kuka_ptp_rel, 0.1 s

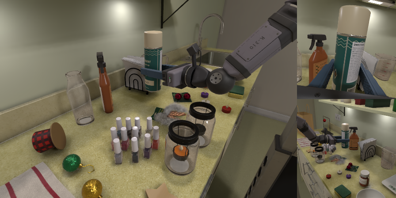R joints 62 31 110 -128 56 -30, 188 -620 190, -23 -97 -11, -97 23 -1, 65. Torso joints 791. Camera 682 -297 388, -72 -49 -49, -56 83 -1

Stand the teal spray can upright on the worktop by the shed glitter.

PTP_REL {A1 -1.91, A2 -1.75, A3 3.48, A4 2.88, A5 2.81, A6 0.24}
GRIP(55.0)
